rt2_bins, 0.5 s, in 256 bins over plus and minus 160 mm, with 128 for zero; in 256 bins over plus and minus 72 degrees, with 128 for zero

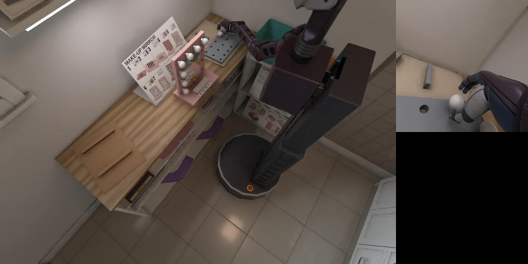R 575 -519 854, 37 -6 -93, 74 -59 33, 44, tips 13 11 105, 20 68 105, 5 68 106, -8 34 56, -18 32 50. Base. Camera 74 592 1817, 24 -36 -90, -87 -50 -4

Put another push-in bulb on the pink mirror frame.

0 128 128 121 127 128 129 173 128 132 128 128 123 128 128 122 128 128 128 128 128 128 128 128 128 128
